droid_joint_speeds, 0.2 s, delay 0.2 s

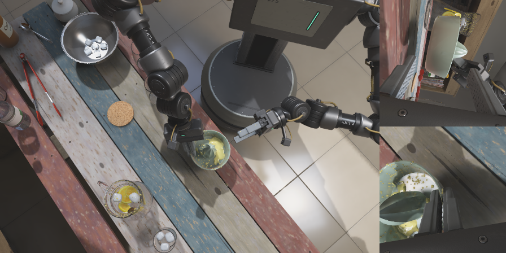R joints -52 147 47 107 -33 6 -32, 613 -193 85, 41 34 -85, 34 -92 -20, 4. L joints 60 27 -93 123 30 -39 -42, 522 -54 73, 66 -76 1, 0 1 100, 70. Torso joints 574. Camera 787 -155 1073, -25 -6 -97, -25 97 0

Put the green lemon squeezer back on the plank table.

[-0.14, 0.01, -0.03, 0.01, 0.08, -0.14, -0.04, 1.00, -0.05, 0.19, -0.04, 0.29, 0.12, -0.04, -0.16, 0.37, -0.003]
